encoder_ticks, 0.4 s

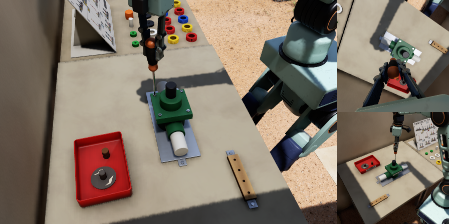R joints -9 20 -25 95 10 67 129, 503 -89 261, 0 1 -100, -54 84 1, 28. Torso joints 346. Base. Camera 726 516 717, -27 -62 -74, -92 40 1
1949,2280,1766,3128,2157,2810,3515,28,346,0,0,2048

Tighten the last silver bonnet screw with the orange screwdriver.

1990,2269,1820,3120,2126,2820,3209,0,346,0,0,2048
